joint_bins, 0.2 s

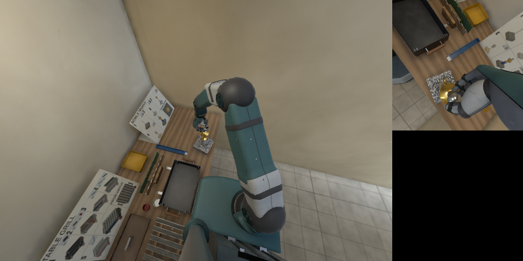R joints -34 47 96 37 -68, 478 256 277, 13 -59 -80, -18 78 -60, 23, tips 16 27 124, 22 66 125, 4 65 125. Torso joints 869. Camera 6 190 1026, 51 13 -85, 26 -97 0

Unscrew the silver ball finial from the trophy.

125 122 140 121 50 23 128 128 128 128 128 128 128 128 128 128
